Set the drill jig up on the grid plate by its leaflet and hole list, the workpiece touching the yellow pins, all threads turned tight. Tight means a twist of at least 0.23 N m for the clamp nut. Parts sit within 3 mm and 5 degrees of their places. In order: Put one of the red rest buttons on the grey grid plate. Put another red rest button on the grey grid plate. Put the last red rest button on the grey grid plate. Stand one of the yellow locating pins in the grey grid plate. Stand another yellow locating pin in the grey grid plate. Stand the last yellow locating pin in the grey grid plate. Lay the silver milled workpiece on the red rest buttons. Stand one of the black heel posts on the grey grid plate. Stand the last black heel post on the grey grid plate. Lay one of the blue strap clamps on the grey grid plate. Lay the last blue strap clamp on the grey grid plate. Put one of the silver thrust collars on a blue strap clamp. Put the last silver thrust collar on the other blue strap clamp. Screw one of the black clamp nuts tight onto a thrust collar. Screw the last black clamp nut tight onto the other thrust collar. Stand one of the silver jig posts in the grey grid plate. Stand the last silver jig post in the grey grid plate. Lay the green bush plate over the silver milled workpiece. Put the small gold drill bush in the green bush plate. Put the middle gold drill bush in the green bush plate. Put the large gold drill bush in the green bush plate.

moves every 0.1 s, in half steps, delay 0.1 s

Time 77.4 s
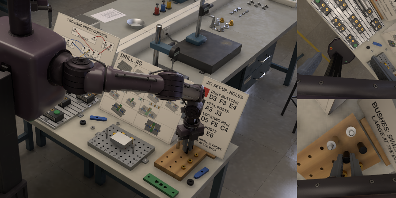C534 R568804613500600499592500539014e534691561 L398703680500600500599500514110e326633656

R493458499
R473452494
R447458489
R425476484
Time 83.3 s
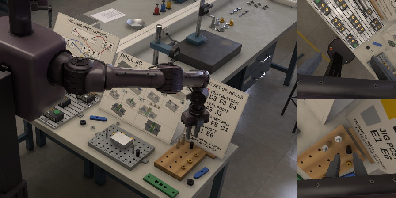C534 R573793621499600499592501539027e533688568 L398703680500600500599500514110e326633656

hold
hold
hold
R496512499
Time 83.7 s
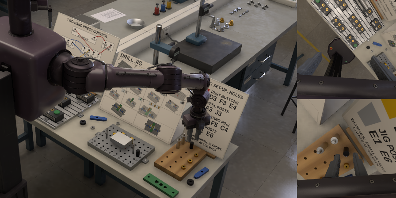C534 R574796621500600499592500539027e533690570 L398703680500600500599500514110e326633656

R496528496
R496532496
R497526500
R496518499
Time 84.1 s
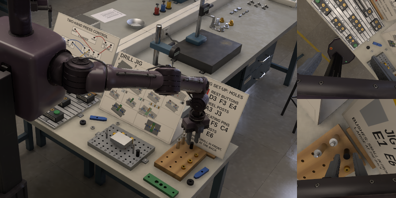C534 R574802620500600499592500539027e532693572 L398703680500600500599500514110e326633656

R497510497500500500480
hold
hold
hold
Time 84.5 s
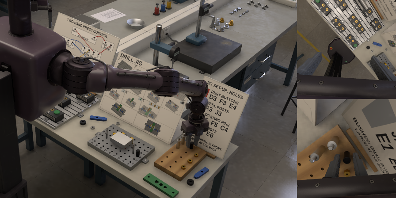C534 R574804620500600499592501540027e531694573 L398703680500600500599500514110e326633656

hold
hold
R497494497
R497478497
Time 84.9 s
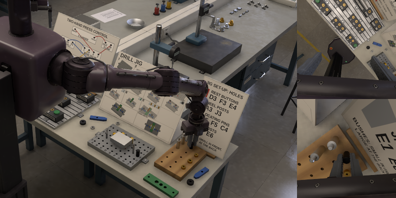C534 R574804620500600499592501539015e531694573 L398703680500600500599500514110e326633656

R496456499
R493434499
R484418499
R455418504500498500500
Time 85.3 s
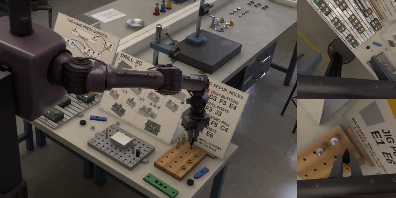C534 R573795621500600500592500540014e533689569 L398703680500600500599500514110e326633656

R424428508500494500500
R403452510500490500500
R389478513499486501500
R384492515499484501500e500490500
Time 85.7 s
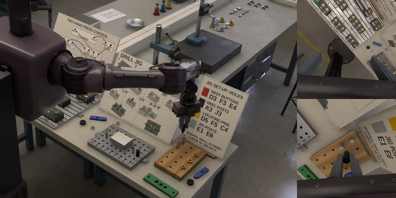C534 R556780623500600500589500545014e535682558 L398703680500600500599500514110e326633656

R384492515500482500500
R382492515500482500500
R382494512499482501500
R384494512500482503500
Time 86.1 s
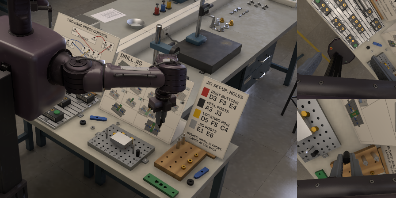C534 R533779626501600499583500555014e535680558 L398704680500600500599500514110e326633656

R384494512501482501500
R384492512500482500500
R383492514500482500500e488496565 Le506500503
R384494515500482500500
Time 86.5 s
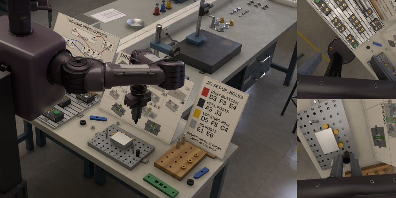C534 R505778629500600500574500568014e533681570 L398703680500600500599500514110e326633656

R386500513499482501500
R394522510500484503500
R408546510501484501500
R441574505500488500500
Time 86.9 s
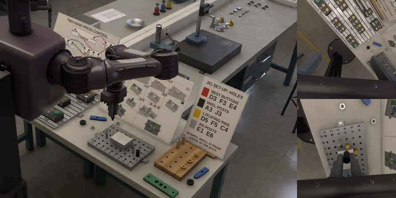C534 R483779633500600499565500576014e529683583 L398703680500600500599500514110e326633656

R475586501500492500500
R493572499
R500548497e493522507
R503522497e497508503
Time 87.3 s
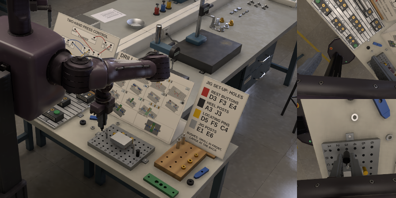C534 R474796634500600499560501580014e524692592 L398704680500600500599500514110e326633656

R500504497
hold
hold
hold
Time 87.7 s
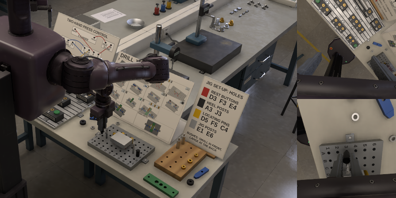C534 R474799633500600499560500580014e524694592 L398703680500600500599500514110e326633656

hold
R503498497
R503500497
hold
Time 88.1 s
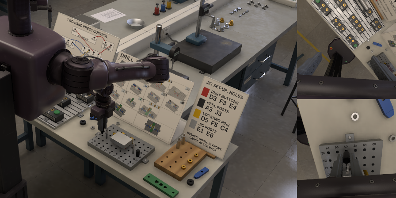C534 R475799633500600499560501580014e524694592 L398704680500600500599500514110e326633656

hold
hold
R501502496
R503506494
R501508496
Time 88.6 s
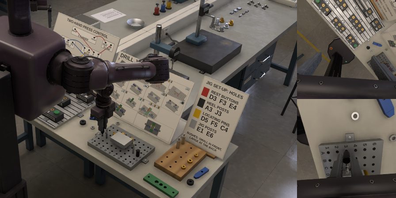C534 R475800633500600499560501580014e524694591 L398704680500600500599500514110e326633656

R500508497
R500508497
R500510497
R500516497
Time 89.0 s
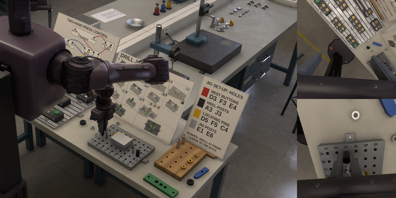C534 R475802633500600499560501580014e523695591 L398703680500600500599500514110e326633656

R500516497
R500510497
R500502497
hold
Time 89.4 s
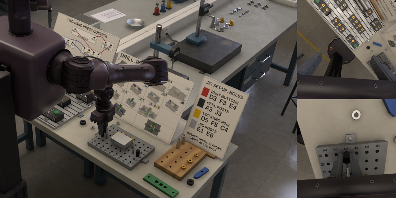C534 R475805633500600499560500580014e523696592 L398703680500600500599500514110e326633656

hold
R500502497500500500510
hold
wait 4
R500486497
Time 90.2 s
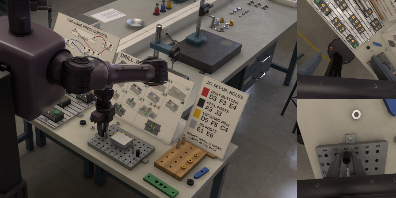C534 R475805633500600499560501580024e523697592 L398704680500600500599500514110e326633656

R500466497
R496456510500498500500
R491460527500494500500
R486476550500482500511
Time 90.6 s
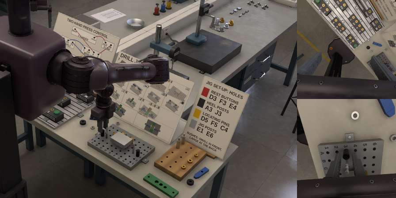C534 R475798635500600499559500581024e523693593 L398703680500600500599500514110e326633656

R481500576500466500500
R476516590500456500500
R475520591500452500500
R476518587500454500500
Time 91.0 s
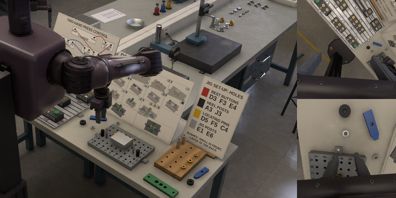C534 R470799652500600499535501594035e512693607 L398704680500600500599500514110e326633656

R477516580503462500500
R483518561503474500500
R491524536
R498520514
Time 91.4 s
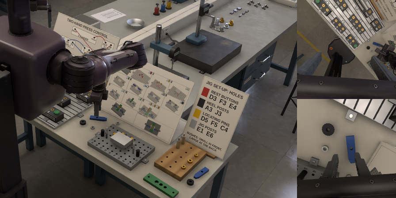C534 R466804669500600499511501599035e500696616 L397704680500600500599500514110e326633656

R500508503
R501500499500498500500
hold
hold
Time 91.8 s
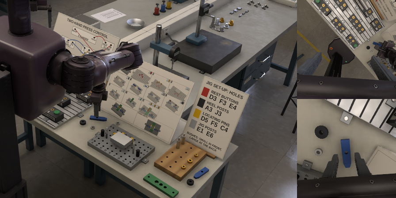C534 R466806670500600499510501599035e499696617 L398703680500600500599500514110e326633656

R501512496
R501526496
R501530496
R500526497
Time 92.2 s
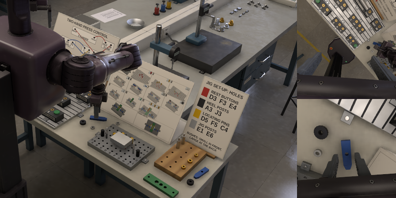C534 R466809670500600499510501600035e497699617 L398704680500600500599500514110e326633656

R500520497
R500510497
R501504496
hold
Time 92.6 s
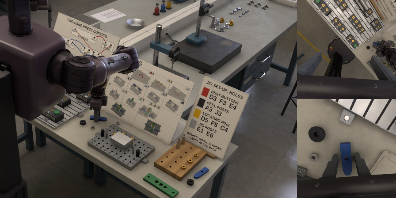C534 R466813670500600499510501600035e496701617 L398704680500600500599500514110e326633656

hold
R500498497501500501475
hold
hold
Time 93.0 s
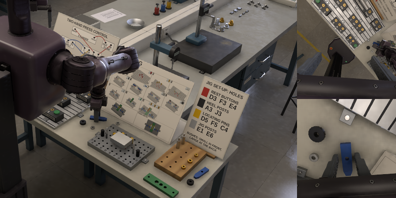C534 R466814670500600499510501600035e496701617 L398704680500600500599500514110e326633656

hold
hold
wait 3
R501490499
R503480494
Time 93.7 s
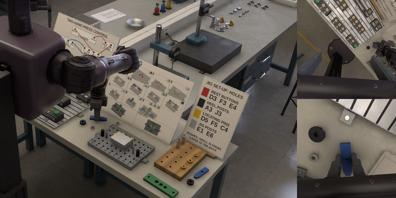C534 R466813670500600499510501600022e497701617 L398704680500600500599500514110e326633656

R508458477500506500500
R514438456500512500500
R526436428500526500500
R534444406499540499500
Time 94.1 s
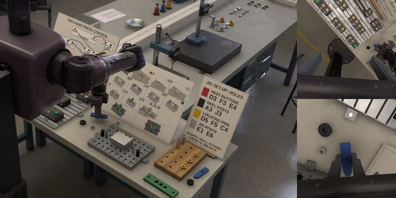C534 R468803663500600500517500599022e508694610 L398704680500600500599500514110e326633656

R536448397500544500500e573470431
R535448398500544500500e568474421
R534450400499542501500e560476419
R531460408499536501500e549478422
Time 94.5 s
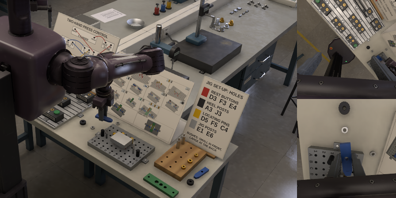C534 R475793644500600500545500589022e521689597 L398703680500600500599500514110e326633656

R522490436499522499500e530496448
R512516464
R504520484
R500506497
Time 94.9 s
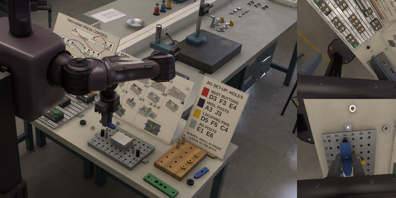C534 R480790629500600500560500580022e528688585 L398703680500600500599500514110e326633655

hold
hold
hold
hold
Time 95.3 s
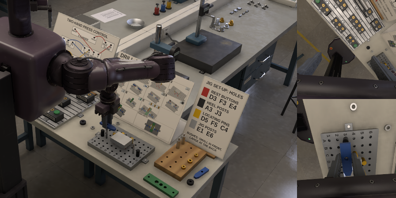C534 R480791629500600500560500580022e528688585 L398704680500600500599500514110e326633655

R501502499
R501506499
R499508499
R497508497
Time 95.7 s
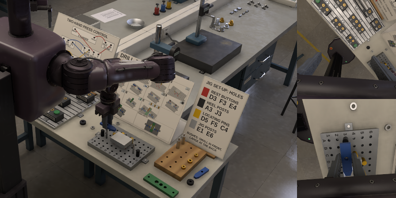C534 R480792629500600500560500580022e528689585 L398703680500600500599500514110e326633655

R498508496
R500510497
R500516497
R501522499
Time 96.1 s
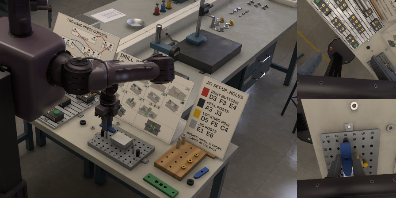C534 R480794629500600500560500580022e527690585 L398703680500600500599500514110e326633655

R501522499
R500520497
R499512499
hold
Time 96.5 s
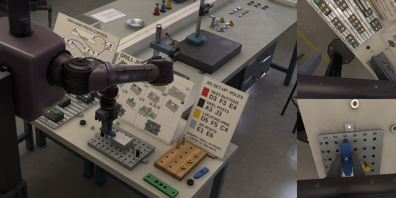C534 R480800629500600500560500580022e527693586 L398703680500600500599500514110e326633655

hold
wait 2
R500500497500500500510
hold
hold
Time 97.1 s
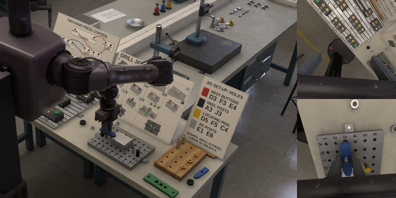C534 R480800629500600500560500580022e527693586 L398703680500600500599500514110e326633655

hold
hold
hold
R500492497
R500478497
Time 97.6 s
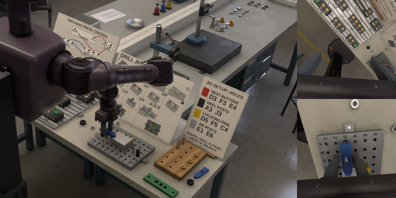C534 R480800629500600500560500580032e527693586 L398704680500600500599500514110e326633655

R510464495
R529452486500502500500
R557460474499512501504
R587484463500530500500
